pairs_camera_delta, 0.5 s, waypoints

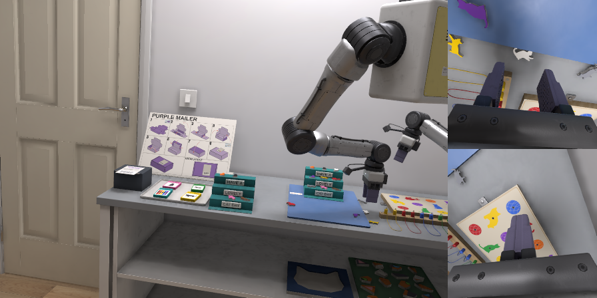R 737 40 1698, -31 90 31, 51 -13 85, 0. L 543 178 1503, -7 98 19, 13 -18 97, 48. Base. Camera 1250, 7 -98 -19

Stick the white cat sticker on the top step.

R: position x=+0 y=+0 z=+0 rotation rx=+0.0 ry=+0.0 rz=+0.1 grip=+1 | L: position x=+6 y=+14 z=+2 rotation rx=-0.3 ry=+4.4 rz=+0.9 | base forward=+0 left=+0 turn_left=+0.0
